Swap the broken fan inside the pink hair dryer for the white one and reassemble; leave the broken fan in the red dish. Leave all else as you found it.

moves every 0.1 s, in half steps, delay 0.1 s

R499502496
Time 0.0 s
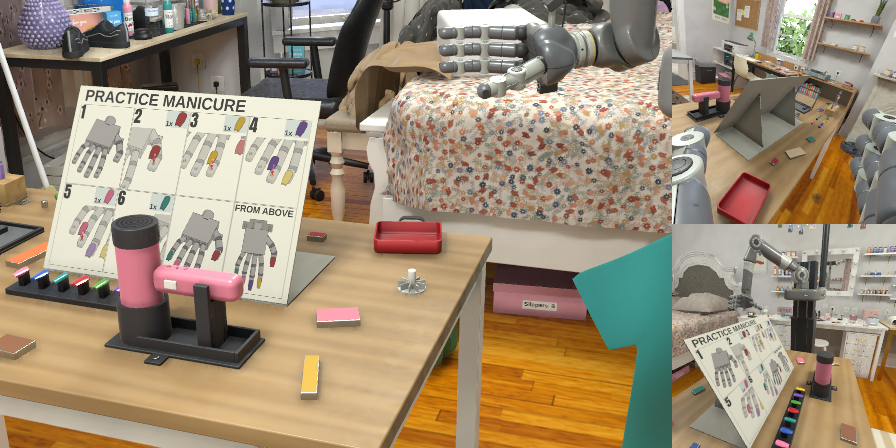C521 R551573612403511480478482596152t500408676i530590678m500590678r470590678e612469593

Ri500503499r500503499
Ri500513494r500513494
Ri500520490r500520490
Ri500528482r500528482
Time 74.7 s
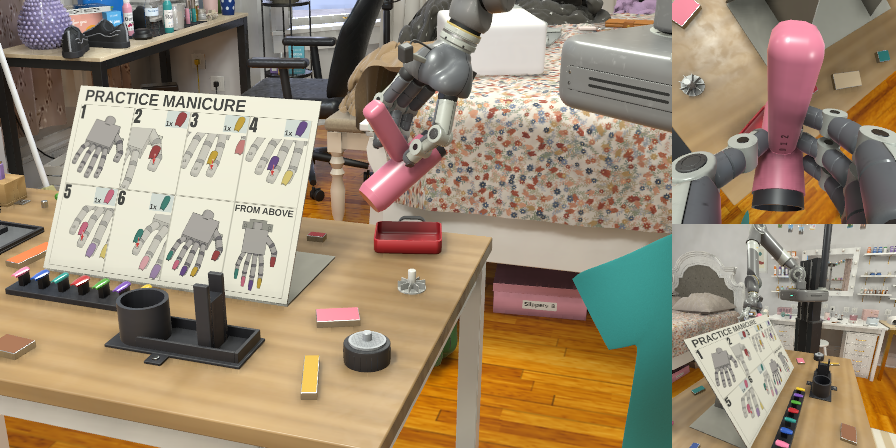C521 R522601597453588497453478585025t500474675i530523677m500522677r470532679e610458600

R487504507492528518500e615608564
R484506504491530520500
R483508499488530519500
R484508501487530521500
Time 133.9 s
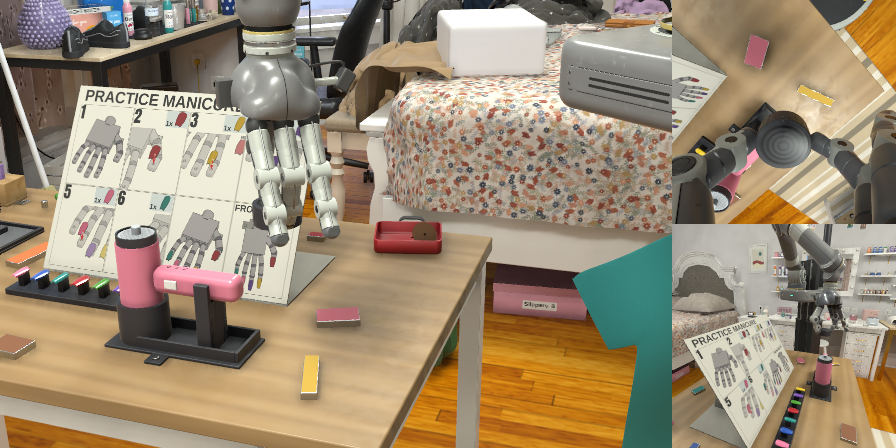C521 R473591507501600500535500406053t500461676i530602674m500537678r470606672e537466557

R398498520
R398496520
R398496520
R399496518
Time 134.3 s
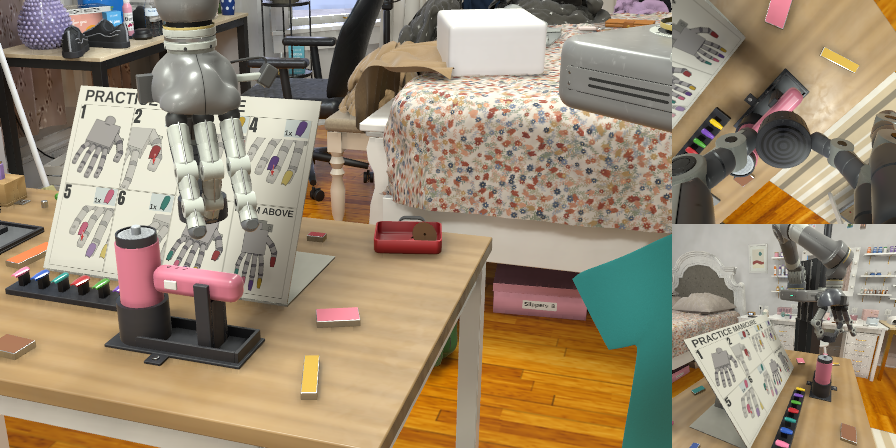C521 R450590511501600499535499406053t500461676i530602674m500537678r470606672e528478553

R402498518
R407498518
R419498516
R436498511
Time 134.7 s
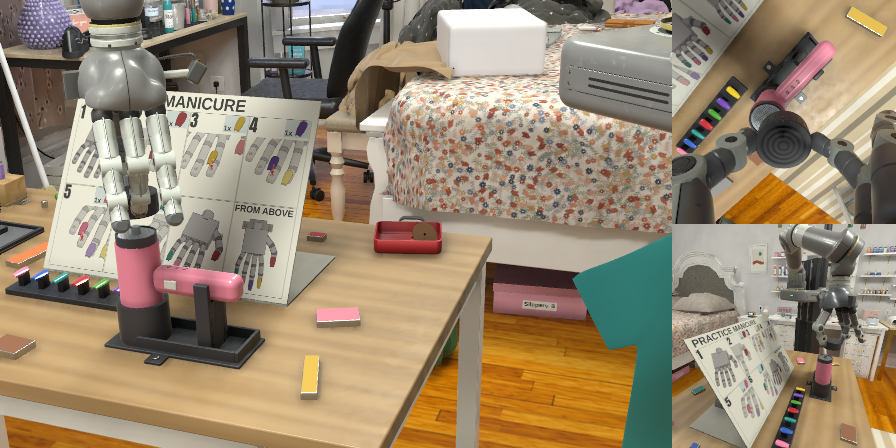C521 R432590514501600499535499406053t500461676i530602674m500537678r470606672e521489546

R459498509
R473498506
R487498504
hold
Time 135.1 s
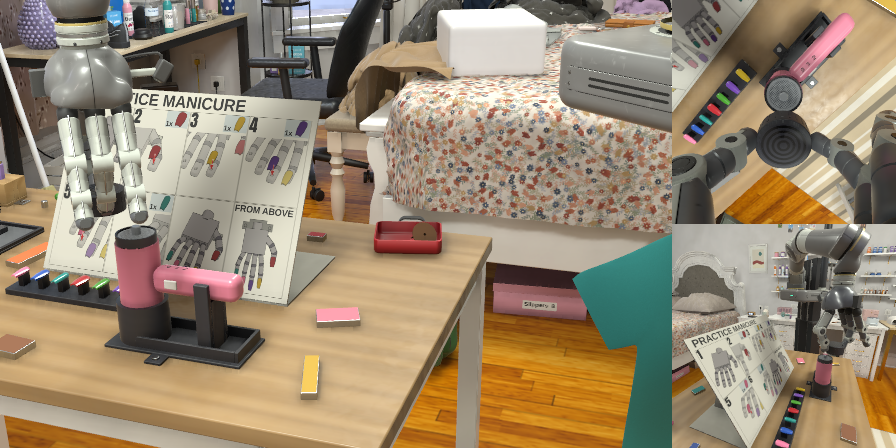C521 R423589515500600499535499406053t500461676i530602674m500537678r470606672e517499538

hold
hold
hold
R508504503
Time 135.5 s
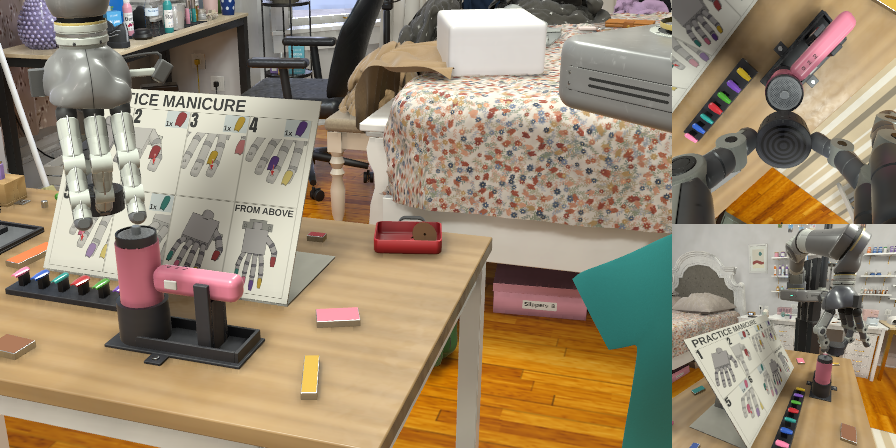C521 R423589515500600500535500406053t500461676i530602674m500537678r470606672e517499538

R518510508
R531518512
R539524515e517474547
R534528512e513488540
